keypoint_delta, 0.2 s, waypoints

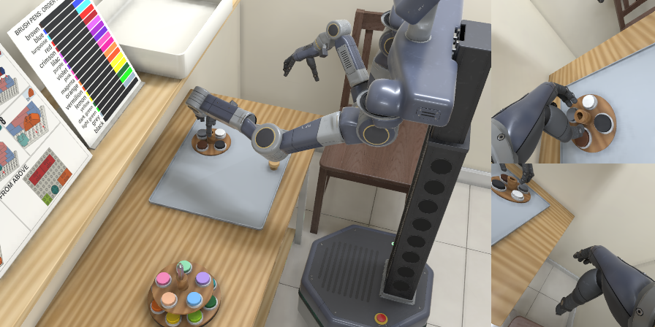R 211 1239 1747, 0 100 0, -95 0 31, 96, tips 15 -12 123, 21 106 124, 4 106 125, -13 107 122, -28 104 102. L -119 1285 1502, 0 100 0, -5 0 -100, 46, tips 15 -16 124, 24 -77 125, 6 -77 125, -10 -40 66, -22 -39 60. Base. Camera 1357, 0 70 72, 100 0 0

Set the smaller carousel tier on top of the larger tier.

R500500500 L500500498500500495500500504t500500500r500500499l501500499 B500500500
